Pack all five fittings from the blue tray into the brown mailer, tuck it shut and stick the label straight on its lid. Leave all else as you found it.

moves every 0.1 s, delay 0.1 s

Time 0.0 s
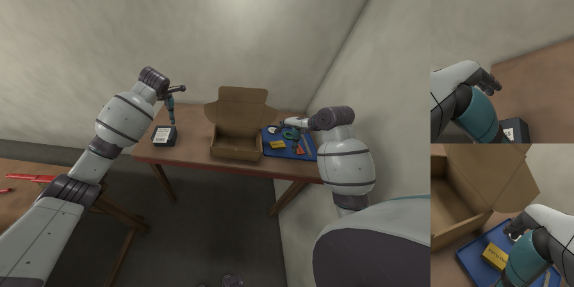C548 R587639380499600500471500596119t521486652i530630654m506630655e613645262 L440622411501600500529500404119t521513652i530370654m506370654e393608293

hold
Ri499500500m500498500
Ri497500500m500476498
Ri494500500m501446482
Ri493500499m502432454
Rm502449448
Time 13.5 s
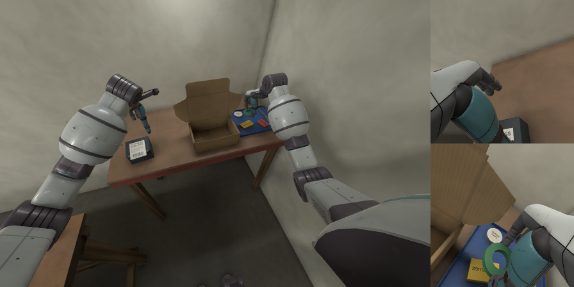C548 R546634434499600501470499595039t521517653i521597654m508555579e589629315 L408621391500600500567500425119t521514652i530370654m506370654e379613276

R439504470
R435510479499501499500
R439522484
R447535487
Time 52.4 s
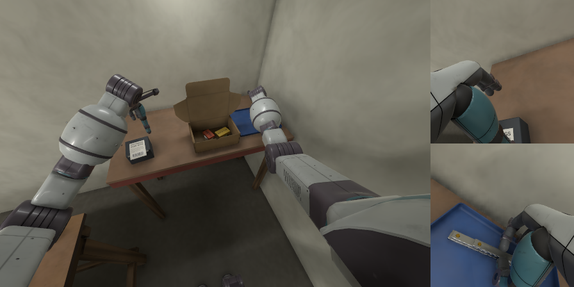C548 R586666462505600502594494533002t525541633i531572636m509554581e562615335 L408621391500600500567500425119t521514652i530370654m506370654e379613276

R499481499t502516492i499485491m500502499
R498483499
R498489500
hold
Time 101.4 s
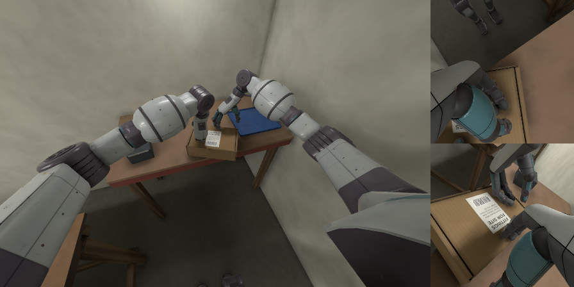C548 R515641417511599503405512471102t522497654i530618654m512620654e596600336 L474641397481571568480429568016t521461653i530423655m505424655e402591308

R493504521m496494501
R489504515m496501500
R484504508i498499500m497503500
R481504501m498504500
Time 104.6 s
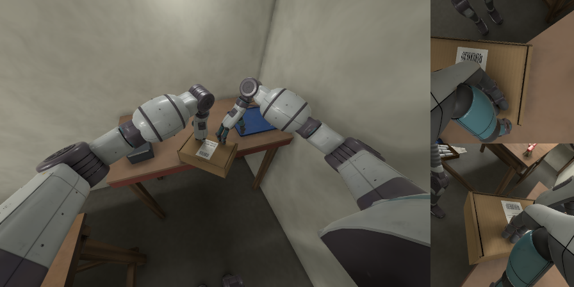C548 R520640389512599507413514453100t522497654i530618655m506618655e612603325 L475640397481571568480430568017t521461653i530423655m506424655e402591308

hold
R500504504 L498507504
R501504509500501499500 L498506507m500493502
R501504513500502499500m499501500 L497506510
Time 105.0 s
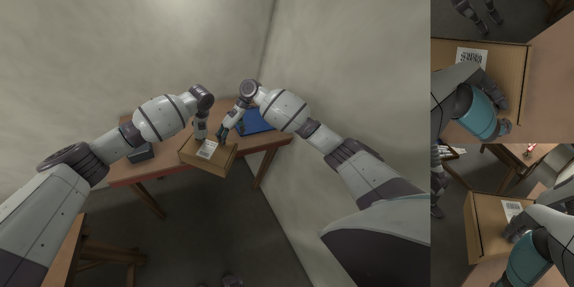C548 R520640390511599507413513453100t522497654i530618655m506618654e612603325 L474640397481571568480430568017t521461653i530423655m505424655e402591309

R500504517500503499500 L496507512
R500504519 L495507513
R500504519500503498500 L495507513
R500504516m499499501 L496507512m500494502
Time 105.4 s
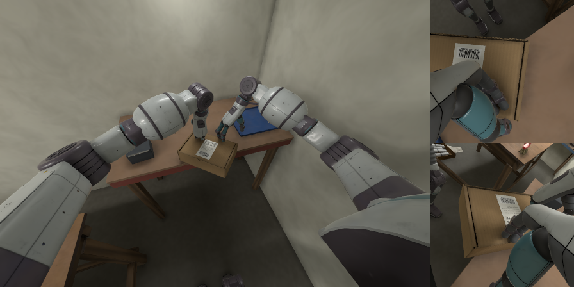C548 R520640396511599506412513455101t522497654i530618655m506619654e609603327 L473640400481571567480430569017t521461653i530423655m506423655e403590309

hold
L497507505
hold
hold
Lm500494502
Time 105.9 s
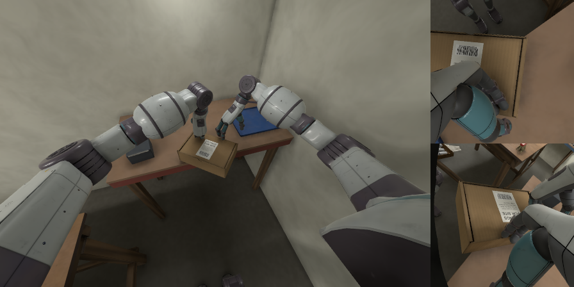C548 R520641398512599505411513456101t522497654i530619654m505618655e607602329 L473640402481571567480430569017t521461653i530423655m506423655e403590310

Ri499498501e493512496
Re486522493 Lm500495502
Re483525493
Ri500498500e482524493
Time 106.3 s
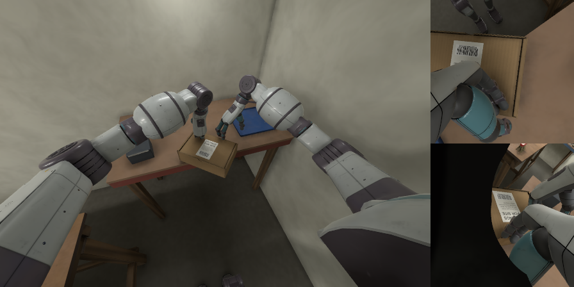C548 R520640398512599505411513456101t522497654i530618655m505618655e602609327 L473640402482571567480430569017t521461653i530423655m506424655e403590310

Re485518494
hold
Ri500498500
hold
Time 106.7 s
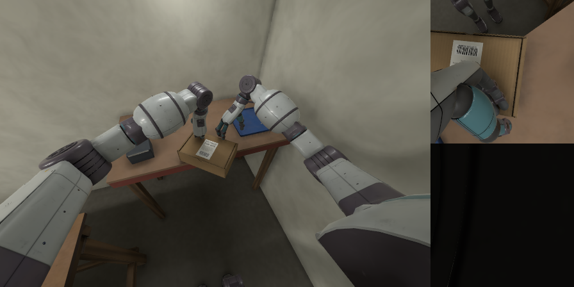C548 R520641398512599505411513456101t522497654i530618655m505618655e599614325 L473640402481571568480430568016t521461653i530423655m506424655e403590310

Ri499498500
hold
R500501503
R500493503
R501486497501501500500i500499500e512489502 L498506504m500493502
R505485480500504501500i501501500e527489492
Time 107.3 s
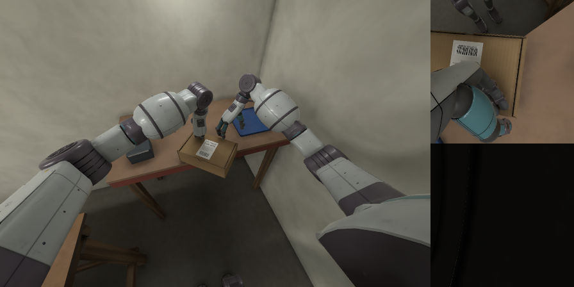C548 R520637397512599506411514457100t522497654i529616655m505618655e601612326 L473640402481571567480430569016t521461653i530423655m506425655e403590309

R505490464498506502500e531499481
R495496456497506503500
R483500457497506503500i500501500
R473503459497505502500
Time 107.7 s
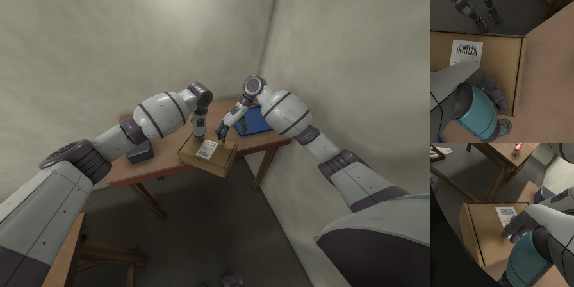C548 R519634383510599503407510464100t522497654i530617655m505618655e609612320 L473641402481571568480430568016t521461653i530423655m506425654e403590310

R469505460497505502500 Lm499492502
R468506460498505503500
R469506460498504503500
R468506460497504502500
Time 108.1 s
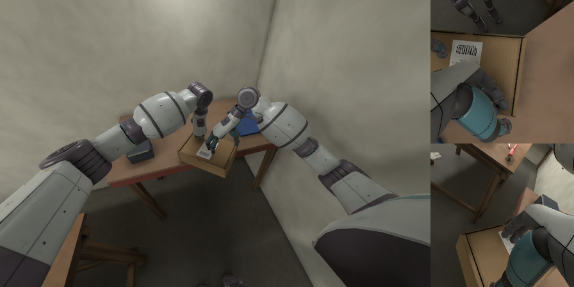C548 R506636365507600500405507471101t522497654i530618655m505618655e610619313 L473640402481571568480430568016t521461653i530423655m506424654e403590310

R468505461497505502500
R468505461498505503500
R470507462498504503500 Lm499492503
R474512466498504502500
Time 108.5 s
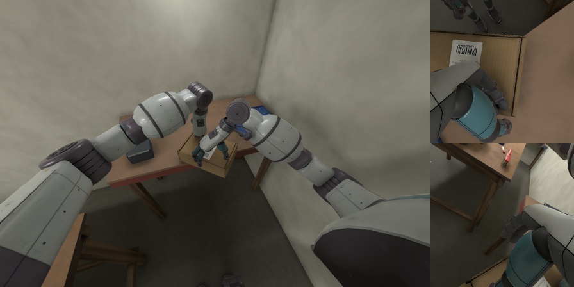C548 R493638347504600497403503477101t522497654i530618655m505618655e606625309 L473640402481571568480430568016t521461653i530423655m506424654e403589310

R480518474498503502500e491518484 Lm500492503
R488525486 Lm500492503
R496528497
R500529502 Lm500491503
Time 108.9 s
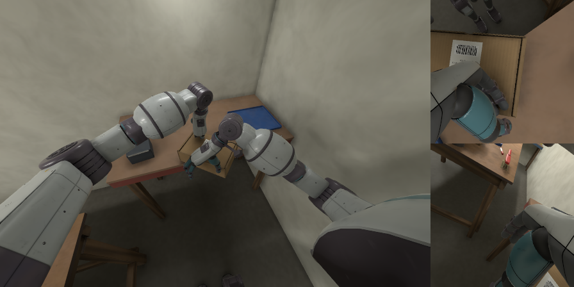C548 R485646337502600495402501480101t522497654i530618655m505618655e603632303 L473640402481571568480430568016t521461653i530423655m506425654e404590310

R501527503500500500500
R503516506
R505504510
R509500510
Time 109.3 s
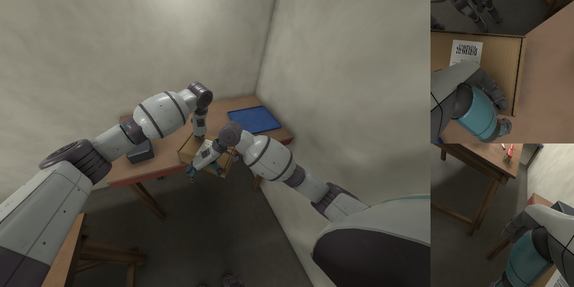C548 R486654339502600495402501480101t522497654i530618655m505618655e604634299 L473640402481571568480430568016t521461653i530423655m506424655e403590310

R512500509500499500500
R515500509500498500500
R516500509500497500500
R516500509500497500500t498499499
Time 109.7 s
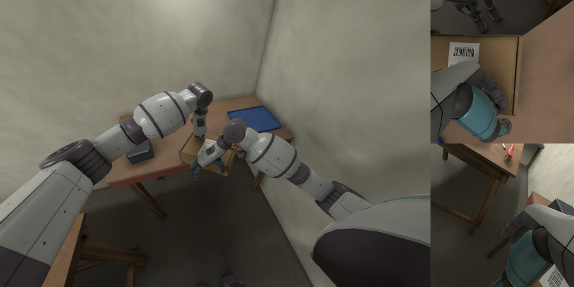C548 R491654342502600496402501479099t523499654i530618655m505618655e607632299 L473640402481571568479430568016t521461653i530423655m506425654e403590309

R516500509500497500500 Lm500490503
R514500509t498498499
R510500507499498500500t498497499 Lm500489503
R506500505
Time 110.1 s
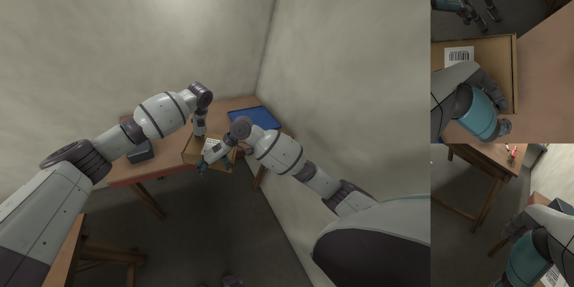C548 R497654345502600496403501476098t522500653i530618655m505618655e612629299 L473641403481571568479429568016t521461653i530423655m506425654e403590309

Rt497497499
R500501501 Lm500488503
Rt497498500
R502501503t498498500
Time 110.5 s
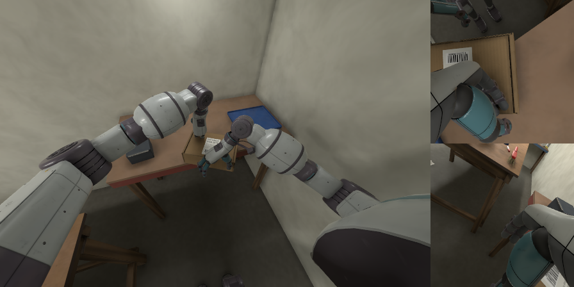C548 R499654346502600495403501475101t521497653i530618655m505618655e612628299 L473641402481571568479429568016t521461653i530423655m506425654e403590309

R510500508500498500500 Lm500487503
R517500514500497500500t498499500
R520501517500496500500e506494502 Lm500487504
R520501517500496500500 Lm500487504
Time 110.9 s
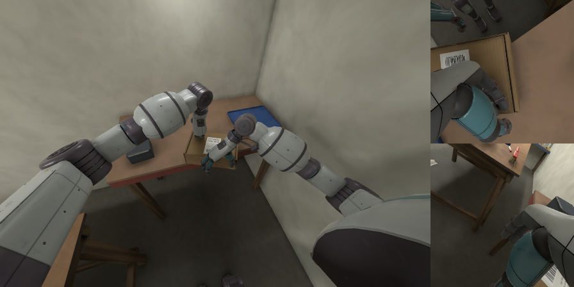C548 R503654350502600496404501472101t521497653i530618655m505618655e614627300 L473641403481571568479429568016t521461653i530423655m506425654e404590309

R518501518500496499500 Lm500486504
R517500519500496499500
R516500520500496500500
R516500521500496500500t499499499
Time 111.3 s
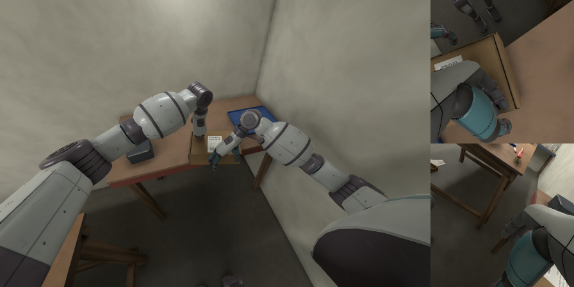C548 R511654357503600496406501467101t521497653i530618655m505618655e617624301 L473640403481571568479429568016t521461653i530423655m506425654e403590309

R515501521499496500500
R514501521499497500500t499499499 Lm499486504
R513501522500497499500
R511501520500497499500
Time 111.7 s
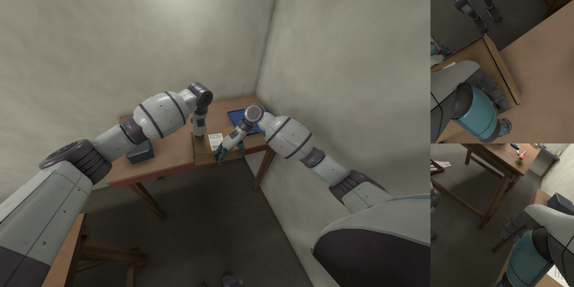C548 R517654365502600496407500462100t521498653i530618655m505618655e617621304 L473640403481571568479429568016t521461653i530423655m506425654e403590309

R506500512
R502500504500499500500
Rt498499500 Lm500485504
hold
R498501499 L499505499
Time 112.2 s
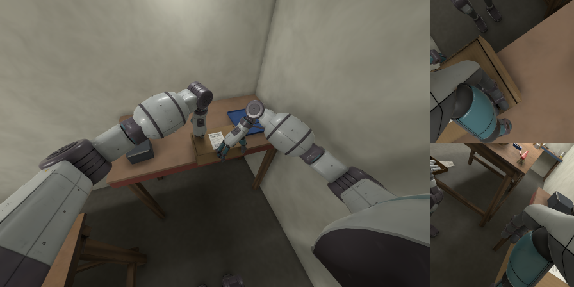C548 R520654369503600496408501460100t521498653i530618655m505618655e616620307 L473640403481571568479429568016t521461653i530423655m506425655e403590309

R494502494500501500500 L499501499
R488502489 L499497499
R479501488t500500501 L499494500
R475500492t501501501 L499493501m500491501
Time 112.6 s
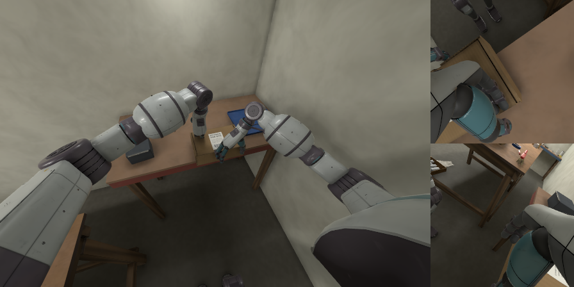C548 R517654366503600496408501461101t520497653i530618655m505618655e616621305 L473639402481571568479429568019t521461653i530423655m506419656e403589309

R481499501t501501500 L498496503m500497500
R491500510 L497499506m500508498
R496501514 L496501507m500512497
R496501515 L497501507m500511497
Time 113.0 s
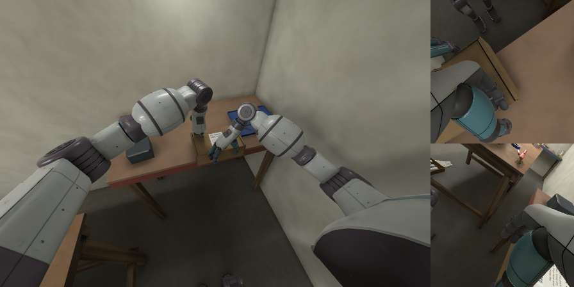C548 R510654367503600496408501461100t521498653i530618655m505618655e611623308 L472637403480570568480429568022t521461653i530423655m506412657e404588310

R495500517 L496501506
R495499519m501500499 L496501506
R495500520t500499500 L495501507m500501500
R495500520 L496502507
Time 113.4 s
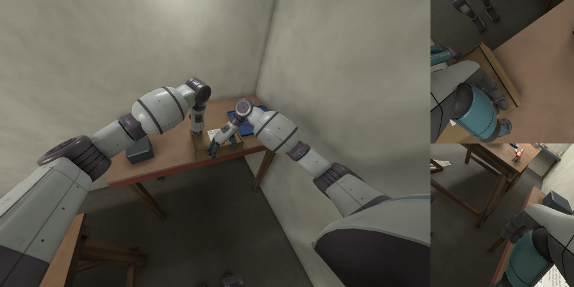C548 R508653374503600496408501461100t521498653i530618655m506618655e606622313 L470637406480570568480429568017t521461653i530423655m506423654e404587310

R495501520 L496501506
R495500520 L497501506
R495501518m499500500 L496501506
R496501516 L496501506
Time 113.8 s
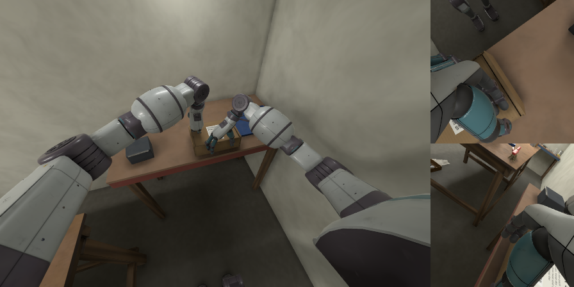C548 R505653382503600496408501461101t521497653i530618655m507618654e600621318 L468637409480570568480429568017t521461653i530423655m506424655e404586311

R497501513500499500500 L496500506
R497500509m499500501 L497500506
Rt500501500
hold
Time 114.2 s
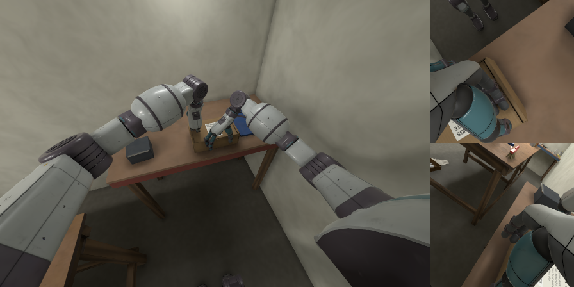C548 R504653388503600496408501460101t521497653i530618655m506618654e596619321 L467637412480570568480429568017t521461653i530423655m506424655e405585312

hold
Rm501500500
hold
hold
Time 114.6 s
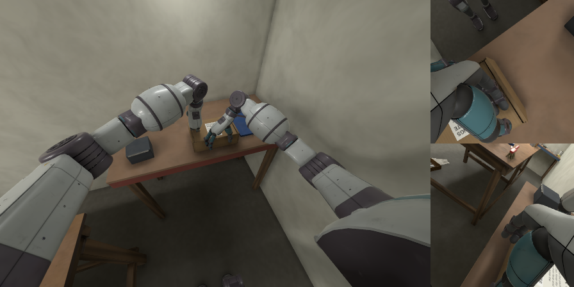C548 R504653388503600496408501460100t522498653i530618655m506618655e595619321 L467637412480570568480429568017t521461653i530423655m506424655e405585312

L500501499
hold
hold
hold
R508488498501501499500
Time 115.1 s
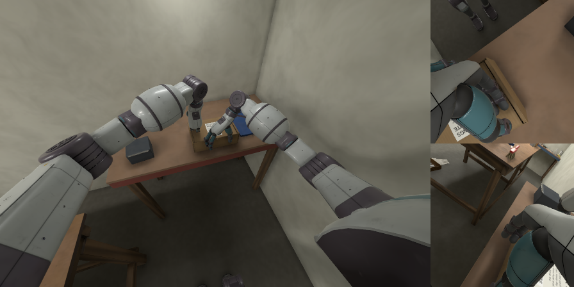C548 R504653388503600496408501460100t522498653i530618655m506618655e595619321 L467638412480570568480429568017t521461653i530423655m506424655e405585312

R517474497502503498500
R520463501503505497500
R516462508503506496500
R506473527503505496500 L501504500
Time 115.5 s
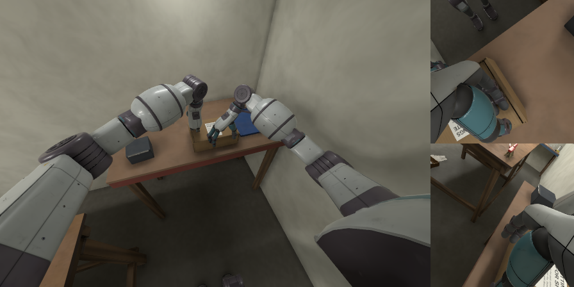C548 R509644388505600499407505464100t522498653i530618655m506618655e601616321 L467637412480570568480429568017t521461653i530423655m506424655e405585311

R498487545503504496500 L502508502
R492497554502504496500 L501511502
R491498555502504497500 L500509501
R491501548502503498500 L500507500
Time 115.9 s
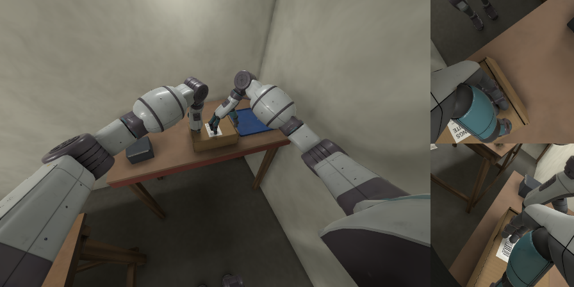C548 R510636407512599502405512472100t522498653i530618655m506618655e591607333 L467640412480570568480429568016t521461653i530423655m506424654e406587311

R492505539503502498500 L500507499
R495510523
R498512509 Lm500495502
R500513502 Lm500493502
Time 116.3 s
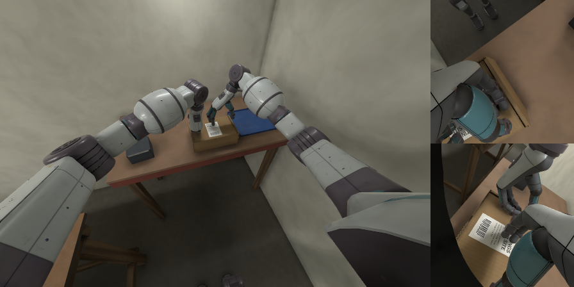C548 R507637421514599503404514474100t522498653i530618655m506618655e583603339 L468642412481571568480429568014t521461653i530423655m506429653e406587312

R500509501 Lm500491503
R500505501 Lm499490503
R500505500m499500500 Lm499490503
R502504497m499501500 Lm499489504
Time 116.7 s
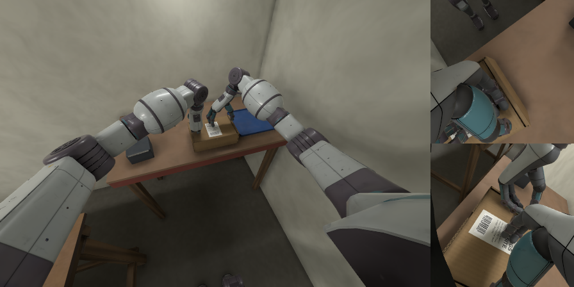C548 R507640421513599504404514474099t522498653i530618655m506618654e583605338 L467641412481571568480429568014t521461653i530423655m506428653e406587312

R503504493 Lm499488504
R504504490 Lm499487504
R503504489 Lm499487504
R503504489 Lm499486504
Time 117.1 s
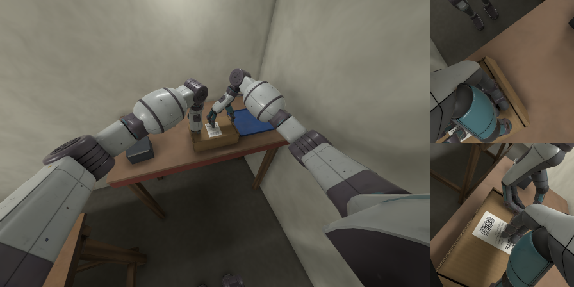C548 R508640418513599505404513475100t522498653i530618655m505618654e586606336 L467641412481571568480429568014t521461653i530423655m506428653e406587312

R503503491m501501501 Lm499485505
R502503494m502501501
Lm500484505
Rm502501501
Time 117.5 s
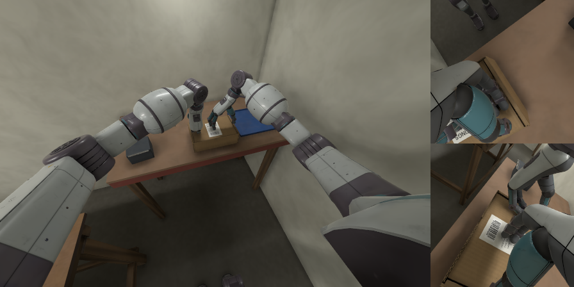C548 R509641414513599505404513475100t522498653i530618655m505618654e589608334 L467641412481571568480429568015t521461653i530423655m506427654e406587312

Lm500484504
hold
R502504494499499499500 Lm499483504
R503504488
R504504485499498498500 Lm499483504
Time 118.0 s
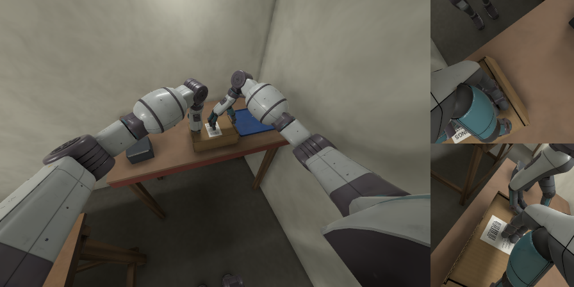C548 R509641413512599504404513475100t522498653i530618655m506618655e590608333 L467641412481571568479429568016t521461653i530423655m506426654e406587312

R504504484 Lm499483504
R504504485
R505504486499498499500 Lm499483504
R509504493m501502500
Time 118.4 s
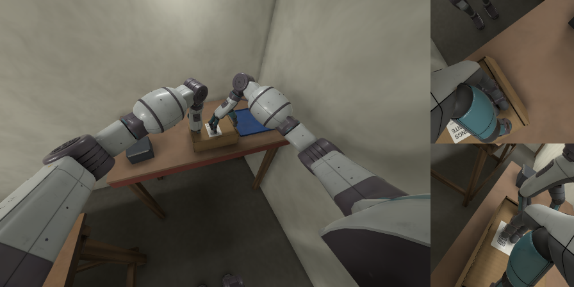C548 R511641407513599505405513473100t522498653i530618655m506618655e594610330 L467641413481571568479429567016t521461653i530423655m506425654e406587312

R514504501 Lm499482504
R514503508
R511503513m501497501
R504503518m500495501
